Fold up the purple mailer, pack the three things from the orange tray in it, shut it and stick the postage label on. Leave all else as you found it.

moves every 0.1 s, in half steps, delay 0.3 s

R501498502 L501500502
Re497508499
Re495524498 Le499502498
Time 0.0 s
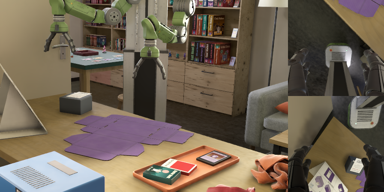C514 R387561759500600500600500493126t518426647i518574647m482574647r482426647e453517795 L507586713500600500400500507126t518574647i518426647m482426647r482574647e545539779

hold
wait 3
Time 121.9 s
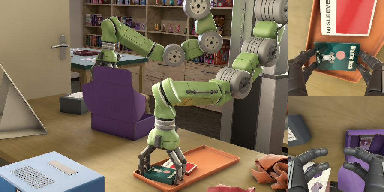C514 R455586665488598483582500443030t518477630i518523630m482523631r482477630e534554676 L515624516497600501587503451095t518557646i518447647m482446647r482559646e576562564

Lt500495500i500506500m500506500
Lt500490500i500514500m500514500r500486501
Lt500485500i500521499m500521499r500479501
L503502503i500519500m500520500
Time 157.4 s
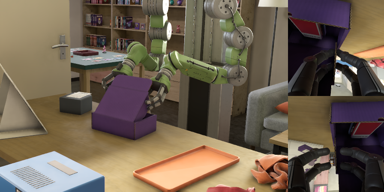C514 R464594653456567440582501442021t519480631i518517631m482517630r482480630e518576759 L504598621454561435586512450000t518506646i518492646m482491645r482504645e605576682

R457480537507500497500e508490482
R473474524517500489500e483486459 Le498496501
R488468512526502480500
R499464503534502477500
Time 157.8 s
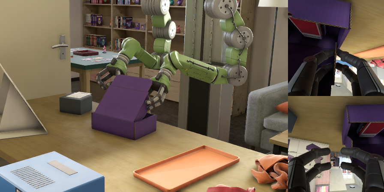C514 R456590663457568440582501443020t519482631i518518631m482518630r482482630e522575761 L504598621454561435586511450000t518506646i518492646m482491645r482504645e605576682

R504460498534502477500
R506458498533502475500
R507460497533502475500
R517464493531502476500
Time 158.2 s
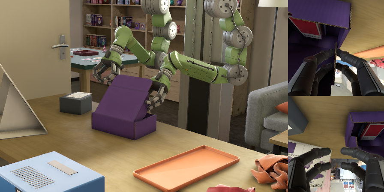C514 R454584666467583454582501442020t519482631i518518631m482518630r482482630e516571750 L504598621455561435586511450000t518506646i518492646m482491645r482504645e605575682

R527470487526502480500
R549482471517500489500 Li500522488m500523488
R571494457
R584500448e515494485 Le496502500
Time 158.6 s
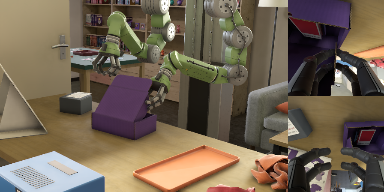C514 R457577665482595474581500441020t519482631i518518631m482518630r482482630e506561736 L504598621455561435586511450000t518506646i518492646m482491645r482504645e605575682

R582504448
R567508463
R548514480
R530522500
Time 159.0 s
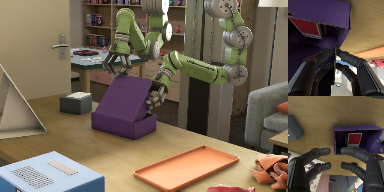C514 R471576656485597479581501441020t519482631i518518631m482518630r482482630e506555730 L504598621455561435586511450000t518506646i518492646m482491645r482504645e605575682

R518526512
R507518512
Rr500500501
hold
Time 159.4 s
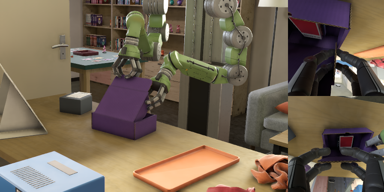C514 R480579653484597479581500441020t519482631i518518631m482518630r482482630e508557729 L504598621454561435586511450000t518506646i518492646m482491645r482504645e605575682

Rm500500501
Rr500500501 Lt500486493i500517491m500517492r500487494
L502504499503504492500t500495498i500506497m500506498r500495498
Rr500500501 L503502501504508488500t500501500i500499500m500499500r500501500
L503500501503508486500t500501500r500501500
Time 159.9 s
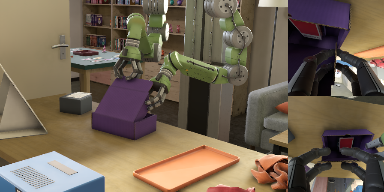C514 R481580654485597479581500441020t519482631i518518631m482518630r482482630e509559731 L504598621454561435586511450000t518506646i518492646m482491645r482504645e605575682

Rr500500501 L501496502500508485500t500501499i500498500m500499500r500501500
Rm500501501 L501496502498510486500t500501499i500497500m500498500r500502500
L502492506499510487500t500506499i500494500m500494500r500506500
L511478515t500513499i500489500m500488500r500514500
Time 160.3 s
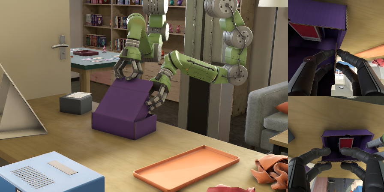C514 R481581654485597479581500442020t519482631i518518631m482518631r482482630e509559731 L505598621455564437584506447001t518508647i518491646m482490646r482506646e605575682

L518466527t500517500i500484501m500483501r500518501
Rm500501500r500499501 L525462529t500516501i500484501m500481501r500518501
L531464522t500509500m500483500
L545472499m500487500
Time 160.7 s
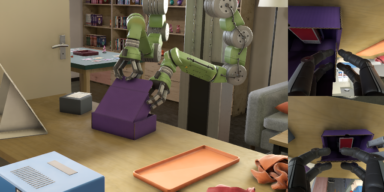C514 R481581654485597479581500442020t519482631i518518631m482518631r482483631e509559731 L506596623457566439581499441013t518514646i518486646m482485646r482512646e604575682

L557484476m500491500
L558492463m500495500
Rr500499500 L550492458501498497500m500498500
L524492460511498491500m500501500
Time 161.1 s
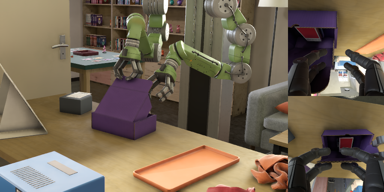C514 R481581654485597479581500441020t519482631i518518631m482518631r482483631e509559731 L512589626457566439581499441043t518529646i518471647m482464646r482529647e610572683

L501494461522498484500m500504500
L480492458528500480500m500508500
L470492454532500478500m500509500
L467490451534498477500
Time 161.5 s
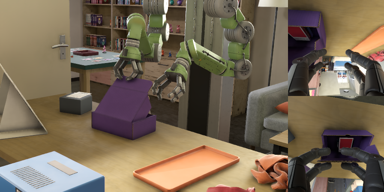C514 R481581654485597479581500441020t519482631i518518631m482518631r482482631e509559731 L522588618459569441581498442043t518530646i518470647m482460646r482530647e609571692

L468488450532498478500
L469488452532500478500
Rm500499501 L468490455532500478500
L469492457533498480500
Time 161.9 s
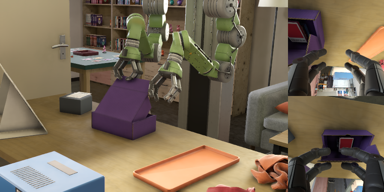C514 R481581654485597479581500441020t519482631i518518631m482519631r482482631e509559731 L517587608471586458581499442043t518530646i518470647m482468647r482530647e586572678

Rm500499500 L468494459533498480500
L468496466532500478500
L466500475530500479500
L458508487521500487500
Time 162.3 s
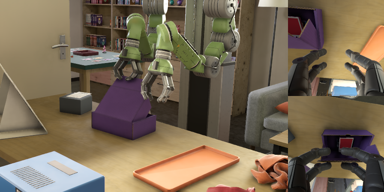C514 R481581654485597479581500441020t519482631i518518631m482518631r482482631e509559731 L511585599486597479582499442043t518530646i518470647m482469647r482530647e567562660

L445518497508500494500
L430530514
L419538529
L417542541
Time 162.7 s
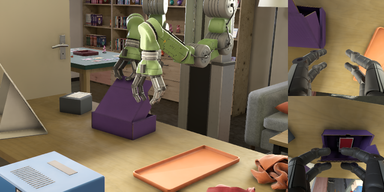C514 R481581654485597479581500441020t519482631i518518631m482518631r482482631e509559731 L503585593499600499582500442043t518530646i518470647m482469647r482530647e554549646

L420542546
L426540552
L434538554
Rm500501500 L443536550
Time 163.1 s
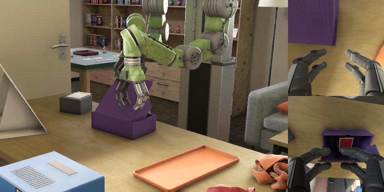C514 R481581654485597479581500441020t519482631i518518631m482518631r482482631e509559731 L487592597501600500582499442043t518530646i518470647m482469647r482530647e544552644

L453530543
L475516528
L492506512
hold
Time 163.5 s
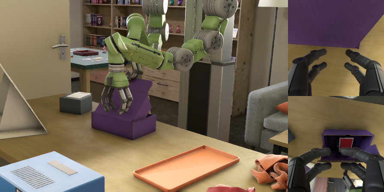C514 R481581654485597479581500441020t519482631i518518631m482518631r482482631e509559731 L473600607501600499582499442043t518530646i518470647m482469647r482530647e536555647

hold
hold
hold
L502498499
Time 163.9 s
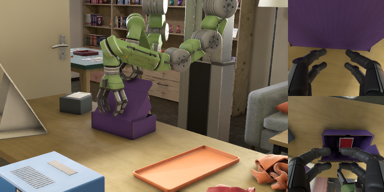C514 R481581654485597479581500441020t519482631i518518631m482518631r482482631e509559731 L469603611500600499582499442043t518530646i518470647m482469647r482530647e535555649

L502500499
hold
hold
hold
L498512505500506500500e494514496
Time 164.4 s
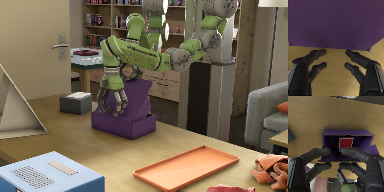C514 R481581654485597479581500441020t519482631i518518631m482518630r482482631e509559731 L469603611500600499582500442043t518530646i518470647m482469647r482530647e535555649

Rm500499500 L494526507502510499500e496516500
L494534507
R505500502 L500528504
R518510506500502500500 L504522505
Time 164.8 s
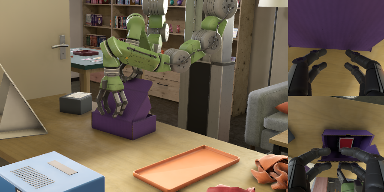C514 R481581654485597479581500441020t519482631i518518631m482518630r482482631e509559731 L469605611500600500580500440043t518530646i518470647m482469647r482530647e535556649

R534522510500504500500 Lt500501501
R542530513500504500500m500501501
R544532512500504500500m500502501
R538536514r500501499 Lt500502502
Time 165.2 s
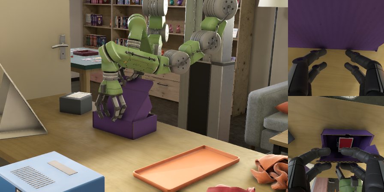C514 R483582655485597479580500441020t519482631i518518631m482517630r482482631e509560731 L468608611501600500579499439043t518529645i518470647m482469647r482530647e534558649

R533540517500502500500
R525544518
R518548518501500497500 L503514503502500504500t500502502
R513548516510500492500
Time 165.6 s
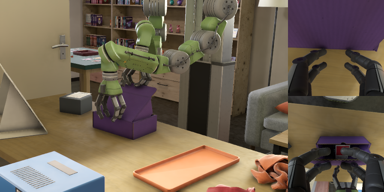C514 R491589657484596479579500439020t519482631i518518631m482517630r482482631e512565736 L468608611501600500579499439043t519529646i518470647m482469647r482530647e533557648

R510548513520500485500
R508546510526500480500 L505516502
R508546510526500480500
R506546508520500485500
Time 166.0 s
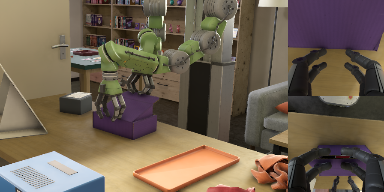C514 R495599661487598483579500438020t519482631i518518631m482518630r482482630e513569741 L467608611501600500579499438044t519530647i518470647m482469647r482530647e533557648

R505546507510500492500m500502501
R503548503 Lt499502502
R503548501 L506516504
R500550500r500500501
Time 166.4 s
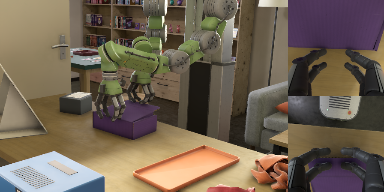C514 R497609663499600499579500438020t519482631i518518631m482518630r482482630e512568736 L468608611501600500579499439043t519530647i518470647m482469647r482530647e533557648

R501554502
R501552502
R499542498r500498502 Lt500503501
R492512492
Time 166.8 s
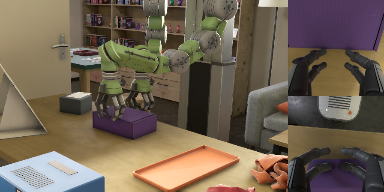C514 R497618663500600499579500438020t519482631i518518631m482517629r482483629e512572737 L468608612501600500579499438044t518530647i518470647m482469647r482530647e533557648

R488476488r500497502 Li500500499
R485456480498500501500m500500501
R484452476495500504500 Lt500503501
R483454475493500505500m500499500r500498501
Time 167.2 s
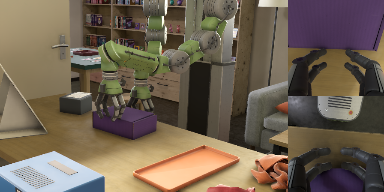C514 R497624663500600500578500438020t519482631i518518631m482519631r482483631e512575738 L467608611501600499579499439044t518530647i518470647m482469647r482530647e533557648

R483458475493500505500 Lt500503500
R486472482
Rm500500499
Rr500499500 Li500500501
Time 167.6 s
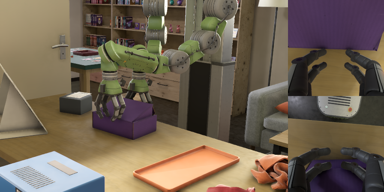C514 R494615659498600497578500438020t519482631i518518631m482519632r482482631e511572734 L467608611501600499579499439044t518530647i518470646m482469647r482530647e533557648

R499496498 Lt500499500i500503500m500504499r500496499
R497494497498500501500 Lt500495500i500509499m500510498r500490498
R492490490492500506500 Lt500491498i500515496m500515496r500485496
R484484483486500512500m500500499 Lt500491499i500514497m500512497r500489497
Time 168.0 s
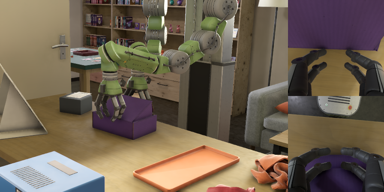C514 R492613658497600496578500438020t519482631i518518631m482518631r482481631e510571733 L467608611501600500579499439044t518530646i518470646m482469646r482530647e533557648

R480486478484502513500r500499500 Lt500494500i500507499m500503500r500497500
R477490477485502511500m500499499 Lt500497501i500500501m500496502r500505502
R480496478487500510500 Lt500498501i500497501m500493502r500507502
R481502480489500509500r500499500 Lt500499501i500495501m500493502r500507502
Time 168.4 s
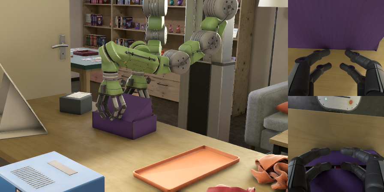C514 R490611655492599490578500438020t519482631i518518631m482518631r482482631e511572733 L468608611501600499579499439032t519527645i518479645m482483643r482517643e534558648

R488508488492500506500m500499500 Lt500500501i500494501m500494501r500505501
R494516496495500504500r500500499 Lr500504501
R498522501 Lt500501501i500494501m500497500r500503500
R500522500496500502500 Lr500503500
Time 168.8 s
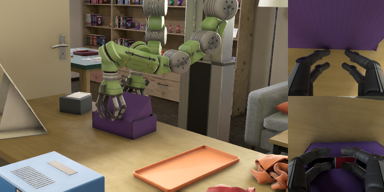C514 R486611651485597482578500437020t519482631i518518631m482518630r482482631e511574734 L468608611501600499579499439033t519527646i518479645m482476646r482524646e534557648

R500514500 Li500495501m500498500
Rr500500501
Li500496501r500501500
Rr500501501 Lt500501501
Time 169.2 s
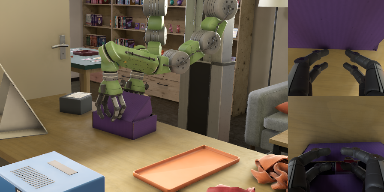C514 R486615651484597479578500437020t519482631i518518631m482518630r482482630e511575736 L468608611501600499579499438037t519528646i518476646m482473646r482527646e534557648

Rm500500501 L505512507
L504498509
L506482515501502502500
L516466524
L530456531t500501500i500497500m500498500r500502500
L541456535
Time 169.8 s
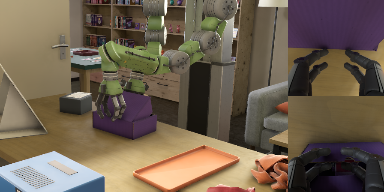C514 R486616650484596479578500437020t519482631i518518631m482518631r482482631e511576736 L468608612501600500579499438039t519529646i518474646m482472646r482528646e534558649

L540462533
L530484526502500499500
L518508518
Rm500500499r500500499 L512526512
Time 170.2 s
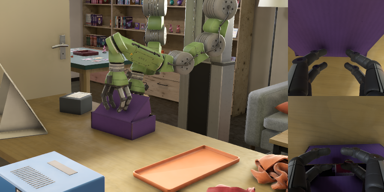C514 R486616651484596479578499438020t519482631i518518631m482518631r482482631e511576736 L474599618499600499578500438043t519530647i518470646m482470646r482530646e539559652

R503496501 L511536511
R508484508502500499500 L508530508m500500501
R512472519504500498500
R513464536502500499500 Li500499501
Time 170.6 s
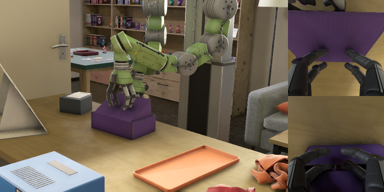C514 R486616651484597479578500438020t519482631i518518631m482518631r482482631e511576736 L477600621500600500578500438044t518530646i518470646m482470646r482530646e543560655

R514462550 L503508501
R512464554498500501500 L503516503
R510470546 L507526506t500499501
R504484526 L507534506i500499501
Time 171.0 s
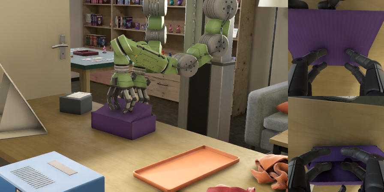C514 R488610656485597480578500438020t519482631i518518631m482518630r482482630e512575739 L478603622500600501578500438044t519530646i518470646m482470647r482530646e543562655

R502496510 L507532506
L504522505i500499501
Lt500501499
Li500501500r500499501
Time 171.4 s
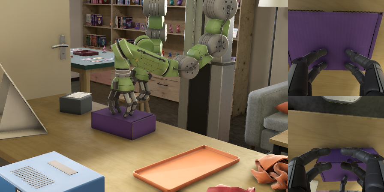C514 R490605663484597479578500438020t519482631i518518631m482518630r482482630e513573746 L479607623500600500578500438044t519529647i518470647m482470646r482530646e545564656

hold
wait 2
R501500497 Lm500499501
hold
R499500498 Lr500498502
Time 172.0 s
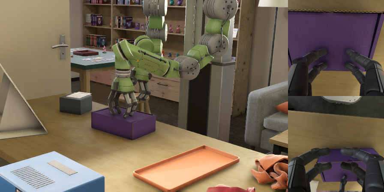C514 R490605663484597480578500438020t519482631i518518631m482518630r482482630e513573746 L479608623499600499578501438045t519530646i518470647m482471646r482531646e545565657

Lm500498501
hold
Li500501499
R497490499 L505504502
R491474499 L505480502i500500499
R485460500 L514462498i500499500
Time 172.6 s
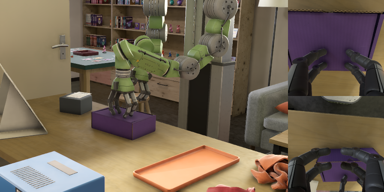C514 R490605663484597480578500438020t519482631i518518631m482518630r482482630e513573746 L479607623499600499578500438044t519530646i518470647m482470647r482530647e545565657

R486454502 L530454490m500501500r500501500
R492464501 L555462481r500501499
R496482502 L579470471
L588478468
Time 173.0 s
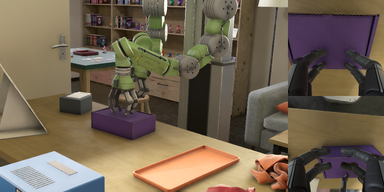C514 R488601663484597480578499438020t519482631i518518631m482518630r482482630e513572744 L480604622500600500578500438044t519530646i518471646m482469647r482529648e546563657

L581482471
L556488479
L527494491
hold
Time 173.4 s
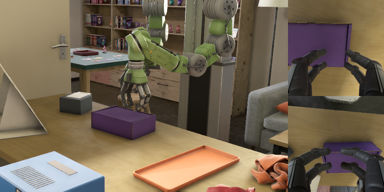C514 R486596663484597480578500438020t519482631i518518631m482518630r482482630e513570743 L494597617499600500578501438044t519530646i518470646m482470647r482530647e555561657

hold
hold
R503498501
B500498500
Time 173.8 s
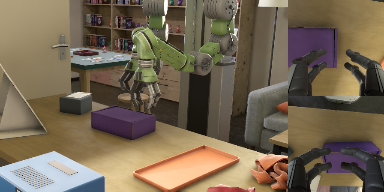C514 R486596663484597480578500438020t519482631i518518631m482518630r482482630e513570742 L501596614500600500578500438044t519530646i518470646m482470647r482530647e559560658

B500492499
B499482497
B498471495
B497461493
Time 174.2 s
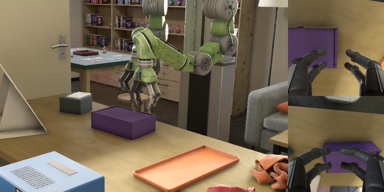C514 R486596663484597480578500438020t519482631i518518631m482518630r482482630e512570743 L501596614500600500578500438044t519530646i518470646m482470647r482530647e559560658

B497453492
B496446491
B496440490
B496436489
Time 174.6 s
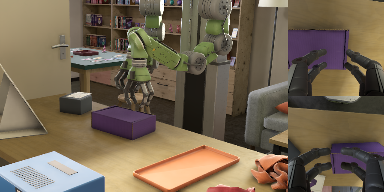C514 R479596671484597480577500437020t519482631i518518631m482518630r482482630e506570752 L493596623500600501577501437044t519530646i518470646m482470647r482530647e551560666

B496434489
B495433489
B495434489
B496436489
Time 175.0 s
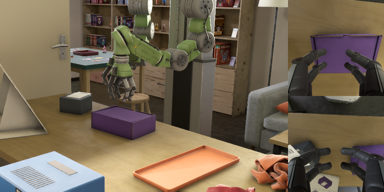C514 R461596693483597481576500435020t519482631i518518631m482518630r482482630e491570772 L474596644500600500576500435044t519530646i518470646m482470647r482530647e533560685

B496439489
B496444490
B497451492
B498459493
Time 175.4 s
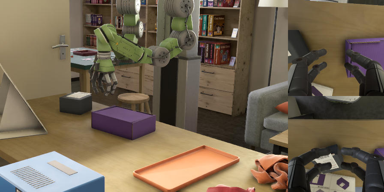C514 R442596718483597481573500432020t519482631i518518631m482518630r482482630e475570795 L454596668500600500573500432044t519530646i518470646m482470647r482530647e514560707

B498468495
B498477496
B499487498
hold
